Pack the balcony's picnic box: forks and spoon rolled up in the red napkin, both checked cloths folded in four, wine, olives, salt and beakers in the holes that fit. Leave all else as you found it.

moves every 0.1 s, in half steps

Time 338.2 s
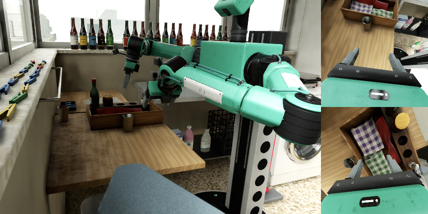C517 R456567560475597499496499600070e480520653 L498567478476571566594500534090e582544383

R417498460498502516500
R409506467498502518504
R404512472500502518500
R400516471500502518500
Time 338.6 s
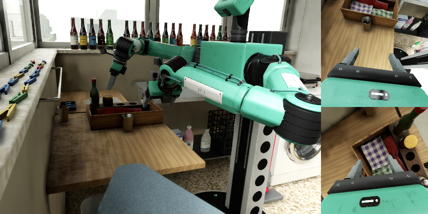C517 R438568552464593500497500600074e474520644 L499567478476571566594500534090e582544383

R399520475500500518500
R403524477498500518503e480510462
R409524483498500516500
R416522489499500514500
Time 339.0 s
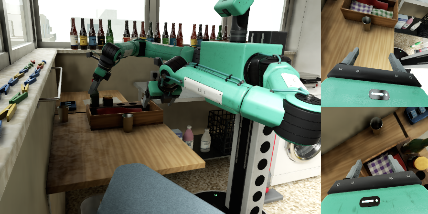C517 R417573546453588499498500600077e470521636 L499567478476571566594500534090e582544383

R423526496500500510500
R427528504500500508500
R427532512501500506500
R430536519499500506500
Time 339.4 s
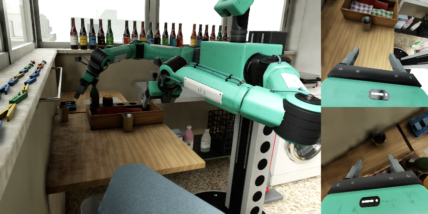C517 R401579546448586500498499600077e467525632 L499567478476571566594500534090e582544383

R433538525
R437538531499500504500
R450530528501500504500
R466522523
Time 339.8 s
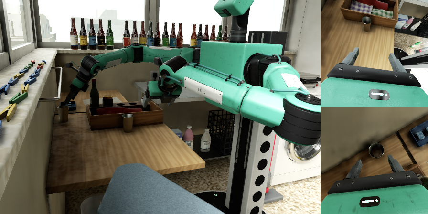C517 R388587551446584499498500600077e466529630 L498567478476571566594500534090e582544383

R483510512
hold
hold
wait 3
R501498502
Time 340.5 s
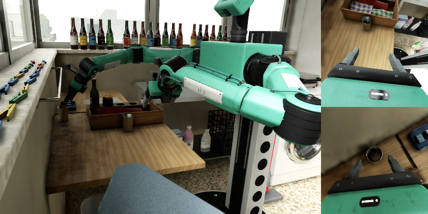C517 R385588553446584499498499600077e466530630 L499567478476571566594500534090e582544383

hold
hold
hold
R496508501
R490522500500500502496
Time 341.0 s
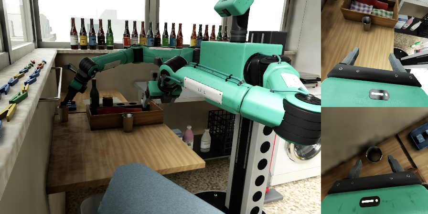C517 R385589553446584499498500600077e466530630 L499567478476571566594500534090e582544383

R482536500
R476542498
R476540498500500500497
R480534499
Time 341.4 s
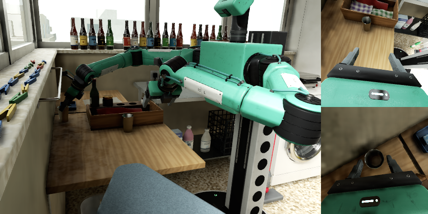C517 R380598553445584499498500600070e465534627 L498567478476571566594500534090e582544383

R484526500
R487524501500500500497
R489516502
R494508501
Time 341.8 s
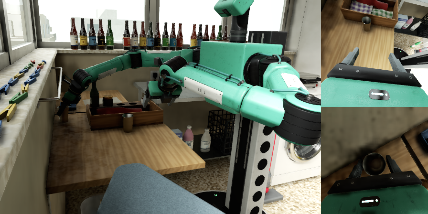C517 R376603553446584499498500600067e464537624 L499567478476571566594500534090e582544383

R500502500
hold
R502498500500500500496
hold
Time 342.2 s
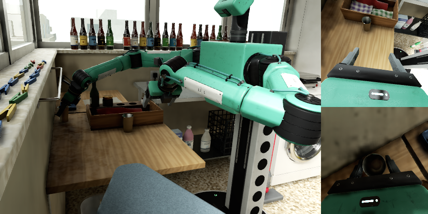C517 R376604553446584499498500600063e464537624 L499567478476571566594500534090e582544383

R502498500500500500496
hold
R502498500500500500496
hold
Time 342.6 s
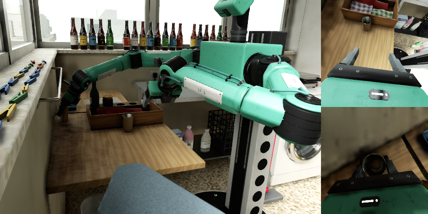C517 R376604553446584499498500600055e464537624 L499567478476571566594500534090e582544383

R502498500500500500496
hold
R502496500500500500496
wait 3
R504494501
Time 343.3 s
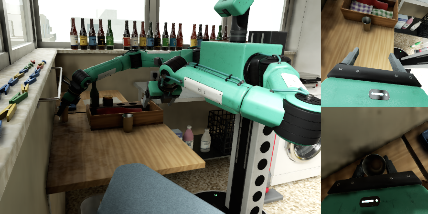C517 R376603553446584499498500600053e464537623 L499567478476571566594500534090e582544383

R504490501
R504482501
R504474499
R511460498
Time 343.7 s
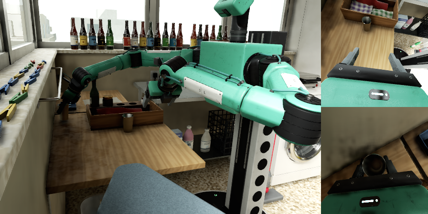C517 R376600553446584499498500600053e464536624 L499567478476571566594500534090e582544383

R517450496
R528440496e503470513
R538436495e505466513
R549436493
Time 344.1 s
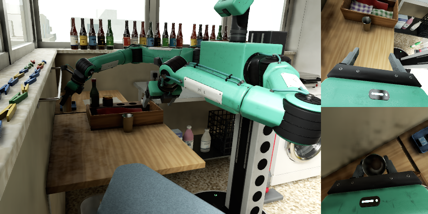C517 R383588551446584499498500600053e465530628 L499567479476571566594500534090e582544383

R557444493500500500500
R567448495
R579456498
R585470507500498500500
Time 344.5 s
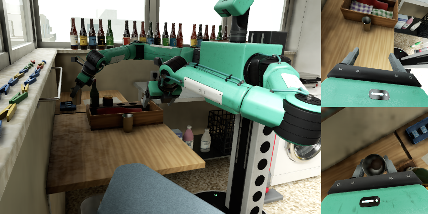C517 R397578550445584499498500600053e468525634 L499567478476571567594500534090e582544383

R587486516
R593496526500496500500
R599500531500494500500
R605500535500494500500
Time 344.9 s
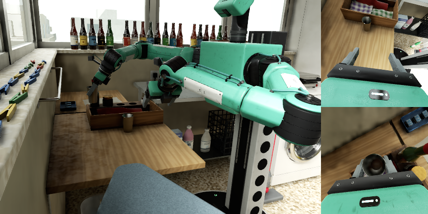C517 R417577556445584497495500600053e474525645 L499567478476571567594500534090e582544383

R602498536500496500500e535498553
R595500534500496498500
R586502536500494498500
R573502548500494500500
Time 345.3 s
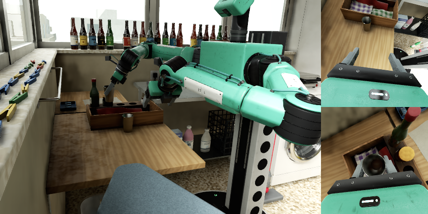C517 R436577564446584495491500600053e482525656 L499567478476571567594500534090e582544383

R561504563502494500500
R547506583502494500500
R536510593500494498500
R521512587500494498500
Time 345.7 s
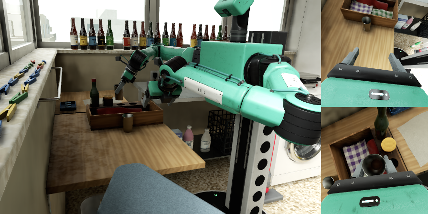C517 R445579581446584493486500599053e497529672 L499567479476571567594500534090e582544383

R510512574500494500500
R499516555
R494518544
R492522535
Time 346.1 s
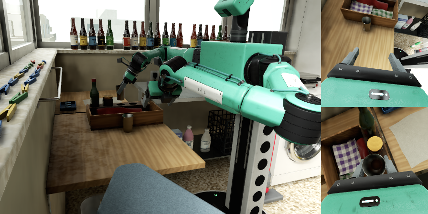C517 R444583592446584491484500599053e510531681 L498567479476571566594500534090e582544383

R493524531
R495522523
R497516514
R501508506
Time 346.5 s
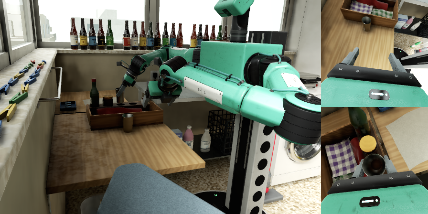C517 R443588596446584491484500599053e514532683 L499567479476571566594500534090e582544383

R501502502
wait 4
R502496499
hold
R502496499
hold
hold
R502498499
hold
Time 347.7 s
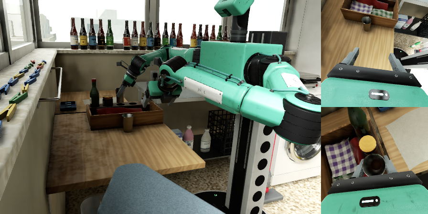C517 R442588596446584491484500599053e514532683 L499567479476571566594500534090e582544383

R504500499
R506502499
R506506499
R504508499
